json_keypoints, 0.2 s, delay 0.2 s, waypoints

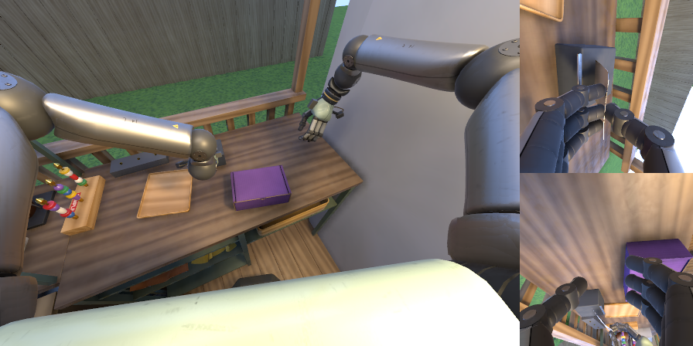R 653 -255 195, -2 41 -91, -100 -5 -1, 43, tips 0 -31 145, 23 30 147, 0 29 147, -23 30 146. L 632 136 159, 81 13 -57, 56 10 82, 0, tips 0 5 144, 23 -10 147, 0 -7 142, -23 -10 147. Base. Head -7 53. Camera 130 -10 657, 59 -7 -80, -12 -99 0
{"right": {"points": [654.7, -303.5, 305.0, 683.9, -252.9, 195.7, 621.5, -256.2, 195.3], "thumb": [0.0, -31.2, 145.0], "index": [23.0, 29.8, 146.8], "middle": [0.0, 29.1, 146.6], "ring": [-23.0, 29.6, 146.4]}, "left": {"points": [534.7, 121.0, 227.2, 637.9, 137.1, 167.2, 626.7, 135.2, 150.8], "thumb": [0.0, 5.3, 143.6], "index": [23.0, -9.8, 146.7], "middle": [0.0, -7.4, 142.5], "ring": [-23.0, -9.7, 147.1]}, "base": [0.0, 0.0, 0.000], "head": [-0.125, 0.925]}

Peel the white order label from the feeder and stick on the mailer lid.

{"right": {"points": [655.2, -304.9, 304.2, 683.8, -253.8, 194.9, 621.7, -257.1, 194.8], "thumb": [0.0, -31.4, 145.1], "index": [23.0, 30.3, 146.8], "middle": [0.0, 29.1, 146.7], "ring": [-23.0, 29.1, 146.2]}, "left": {"points": [531.4, 118.9, 240.0, 634.5, 136.4, 180.3, 623.3, 134.3, 163.8], "thumb": [0.0, -6.0, 137.6], "index": [23.0, -9.6, 146.9], "middle": [0.0, 5.7, 135.4], "ring": [-23.0, -10.3, 147.3]}, "base": [0.3, 0.5, 0.000], "head": [-0.127, 0.927]}
